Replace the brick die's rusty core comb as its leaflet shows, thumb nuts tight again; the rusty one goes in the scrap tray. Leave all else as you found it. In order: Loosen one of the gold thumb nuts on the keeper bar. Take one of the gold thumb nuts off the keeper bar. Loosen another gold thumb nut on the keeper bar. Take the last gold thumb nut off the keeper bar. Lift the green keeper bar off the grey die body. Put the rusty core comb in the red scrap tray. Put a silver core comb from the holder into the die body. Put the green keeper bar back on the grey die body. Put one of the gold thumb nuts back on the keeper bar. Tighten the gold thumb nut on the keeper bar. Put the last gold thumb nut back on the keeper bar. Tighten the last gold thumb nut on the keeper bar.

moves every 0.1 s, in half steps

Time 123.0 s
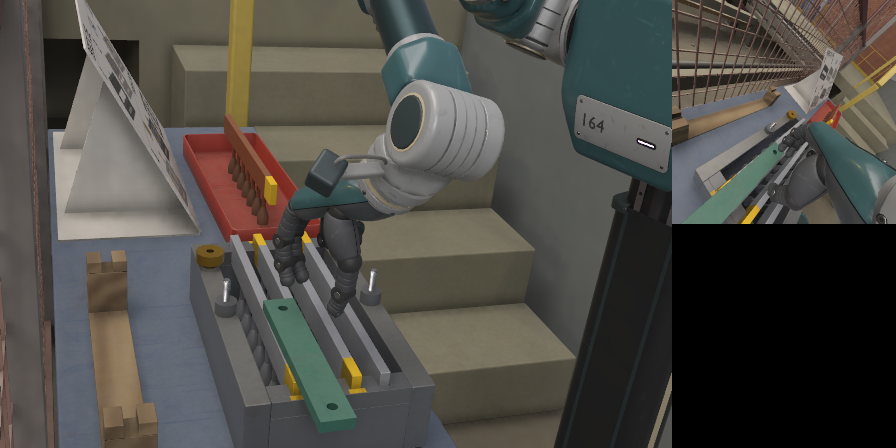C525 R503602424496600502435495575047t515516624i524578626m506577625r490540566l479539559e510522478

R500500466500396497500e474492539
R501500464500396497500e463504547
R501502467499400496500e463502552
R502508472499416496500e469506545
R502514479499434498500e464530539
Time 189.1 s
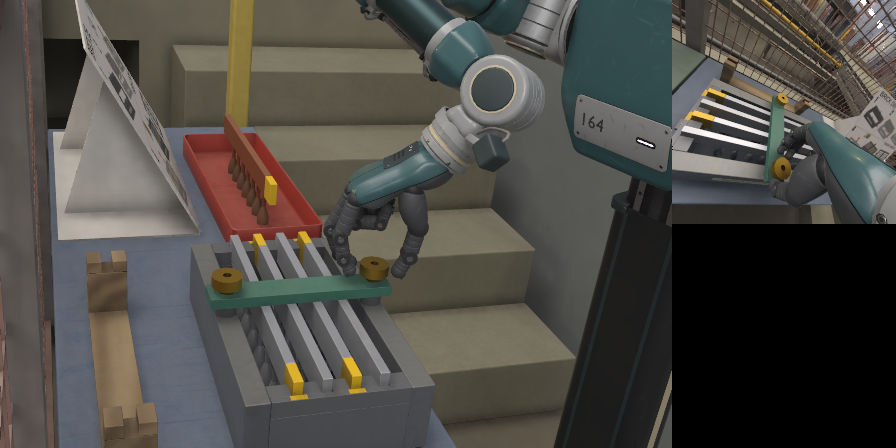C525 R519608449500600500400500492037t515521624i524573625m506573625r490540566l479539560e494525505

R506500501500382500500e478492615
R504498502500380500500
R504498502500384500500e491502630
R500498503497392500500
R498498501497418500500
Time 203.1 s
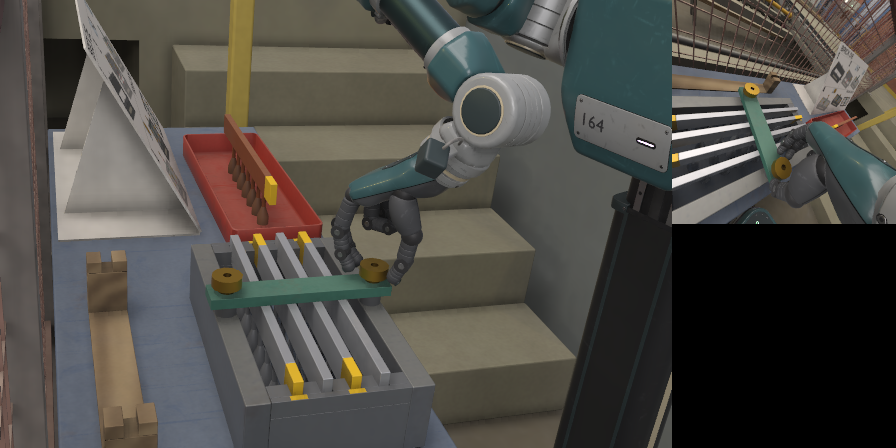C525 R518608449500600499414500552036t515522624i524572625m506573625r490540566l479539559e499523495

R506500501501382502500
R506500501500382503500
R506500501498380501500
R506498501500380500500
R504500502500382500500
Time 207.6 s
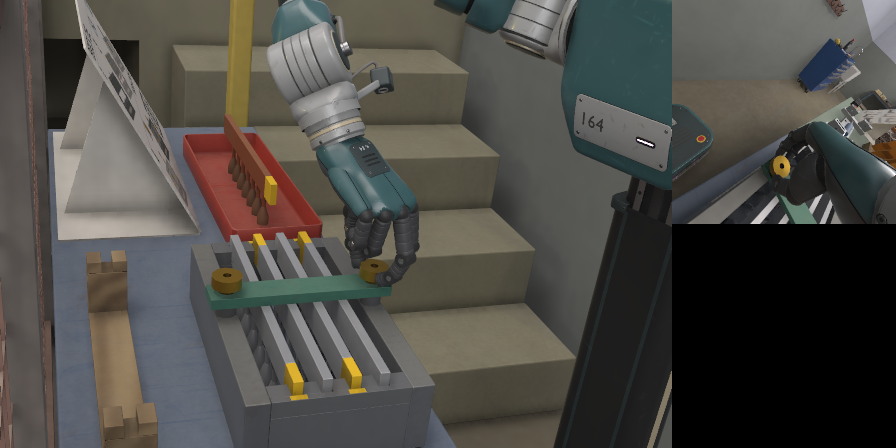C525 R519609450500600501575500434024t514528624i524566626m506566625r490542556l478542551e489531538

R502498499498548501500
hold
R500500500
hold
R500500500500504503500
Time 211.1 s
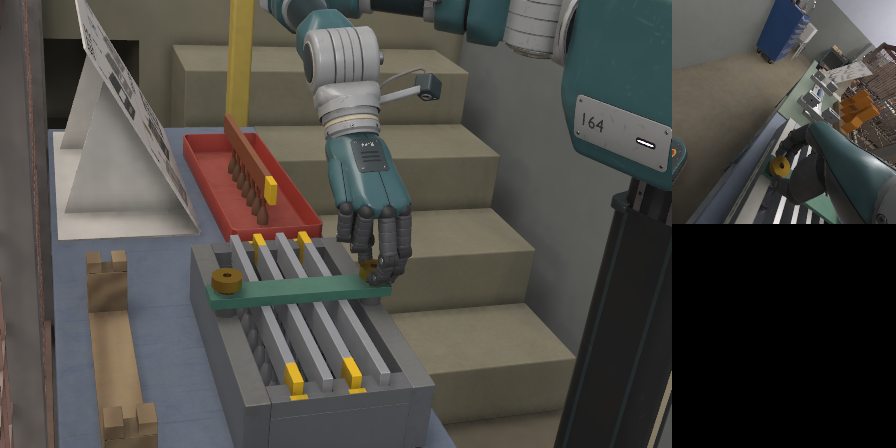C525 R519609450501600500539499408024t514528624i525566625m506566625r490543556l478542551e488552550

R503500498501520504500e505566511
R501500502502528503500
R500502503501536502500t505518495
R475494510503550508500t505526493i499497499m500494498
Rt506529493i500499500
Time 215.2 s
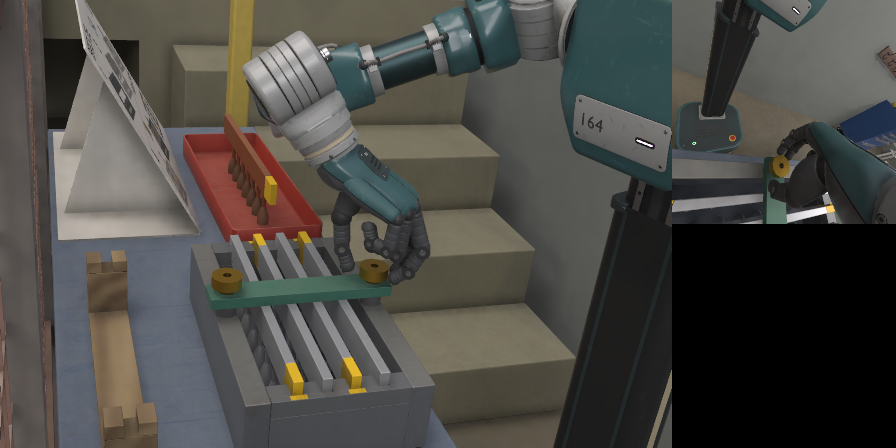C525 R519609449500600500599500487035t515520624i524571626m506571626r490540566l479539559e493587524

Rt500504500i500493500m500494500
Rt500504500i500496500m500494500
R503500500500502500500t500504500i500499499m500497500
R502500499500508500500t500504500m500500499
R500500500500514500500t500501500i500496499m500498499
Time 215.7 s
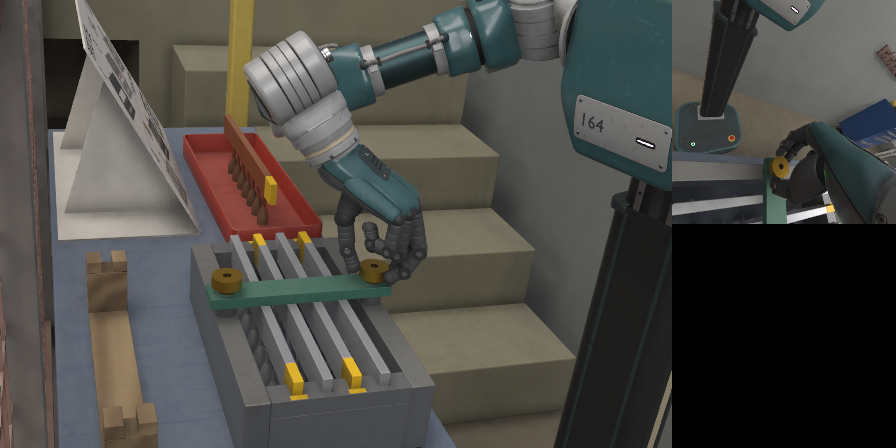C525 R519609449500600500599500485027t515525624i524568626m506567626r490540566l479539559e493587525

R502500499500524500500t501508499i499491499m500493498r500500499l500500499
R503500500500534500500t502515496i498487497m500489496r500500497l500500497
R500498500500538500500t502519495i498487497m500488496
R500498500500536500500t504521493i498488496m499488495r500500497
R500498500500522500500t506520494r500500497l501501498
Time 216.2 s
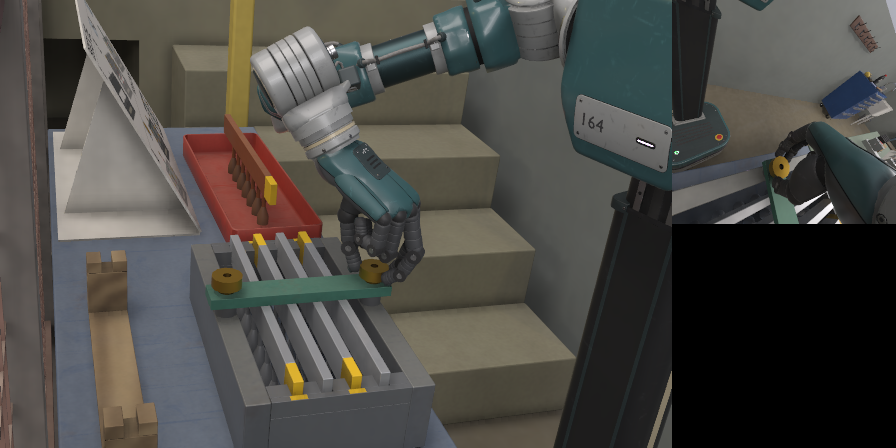C525 R519609449500600500591500458024t512526624i525565626m507566626r490540563l479539557e493588532

Rl501501498
Rt508520494r500500497l501501498
R502498499500502503500t509520494r500500497l500500498
hold
Rr500501497l500500498
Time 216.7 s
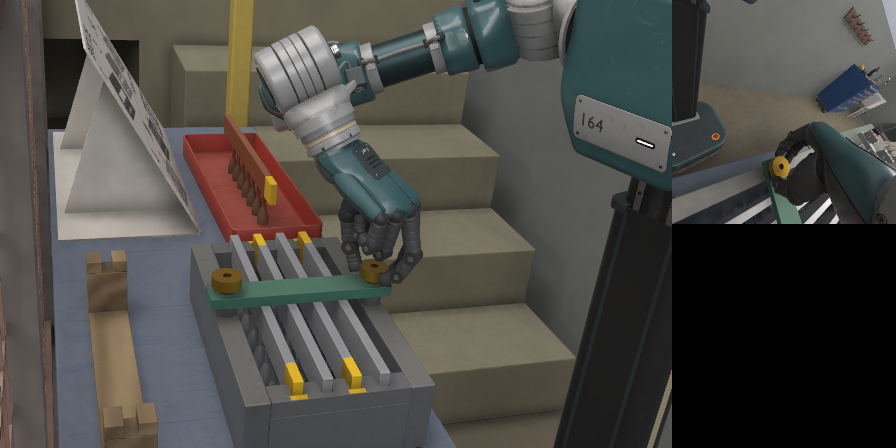C525 R519609449500600500589500455023t512527624i525565625m506565625r491540559l479540554e493588533

Rt506515496i498491498m500491497r500501498
Rt502505499i499497499m500497499r500500501l501500500
R500498500500500500500t500499500i500501500m500501500l500500501
Rt500499500i500501500m500501500
R502496499t500498500i500501500m500501500
R503488500t500497500i500502500m500502500
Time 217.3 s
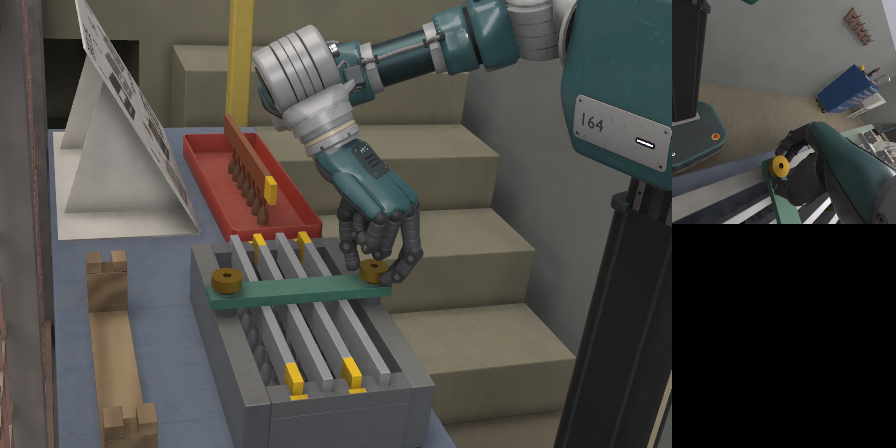C525 R519608449500600500589500455028t512525624i526568626m506568626r491540559l479540553e493587532

R503476500t501494500i499506499m500506499r500500501l500500501
R506454501t502489500i499513499m500512499r500500503l501499502
R508432501t502486500i499515499m500515499r499500504l501498503
R514420502t502490500i499511500l501498503
R517420503r499501503l500500502
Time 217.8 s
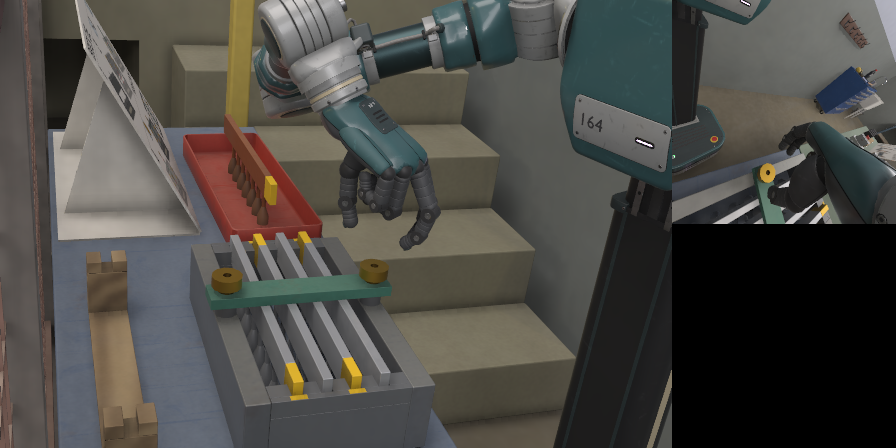C525 R519597449500600500589500455053t514513624i524581625m506581625r490540562l479539556e491581529

R517430503r500500502l500500502
R515442504m501500500r500500502
R512462503l500500502
R508476501r500500501
Rr500500501
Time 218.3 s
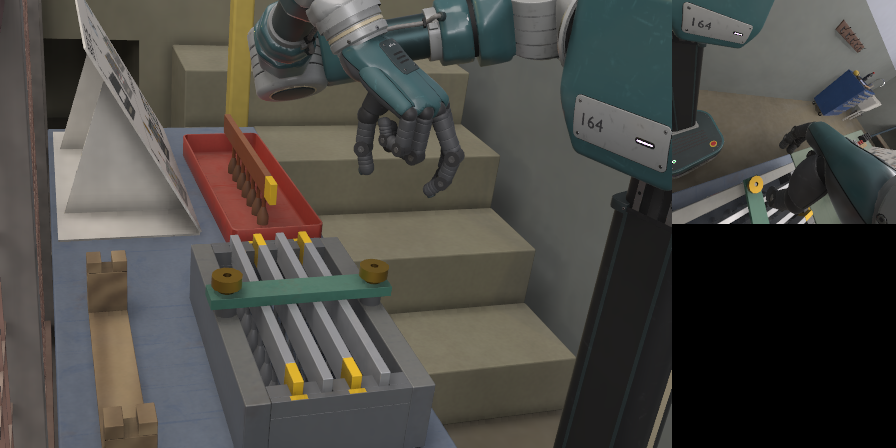C525 R523582450500600500589500455060t514510624i524584625m507584625r490540565l479538559e489575526

hold
hold
hold
hold
hold
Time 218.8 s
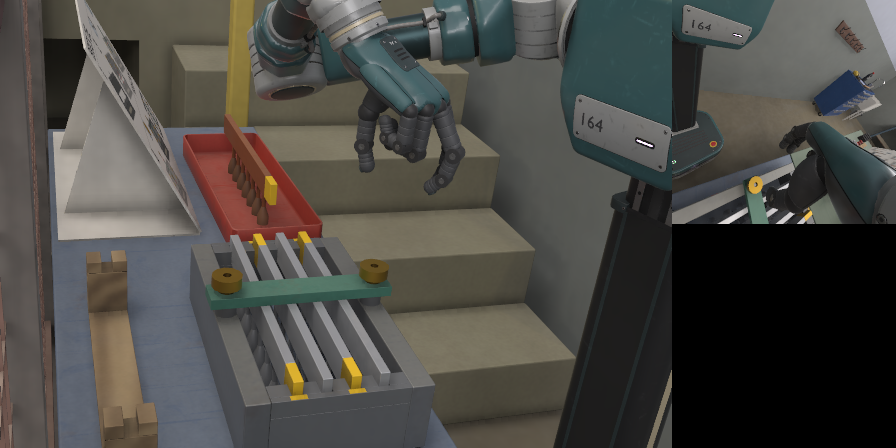C525 R523581450500600500589500455060t514510624i524584625m507584625r490540566l479539560e489575526

hold
hold
hold
hold
hold
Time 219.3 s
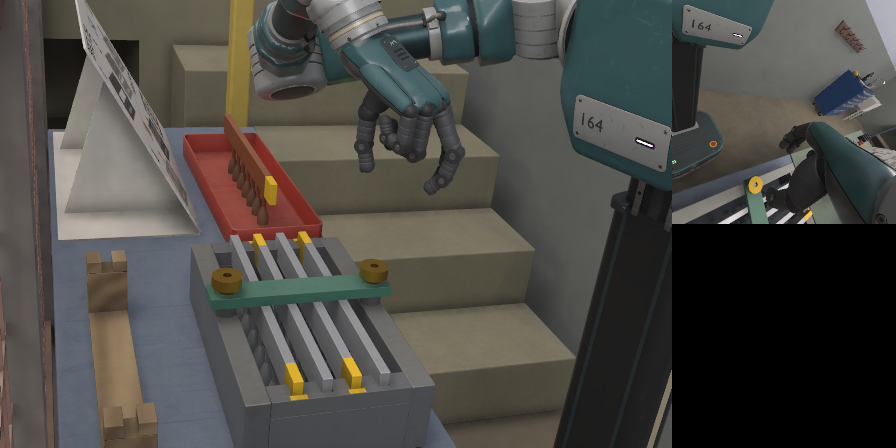C525 R523581450500600500589500455060t514510624i524584625m507584625r490540566l479539560e489575526

done
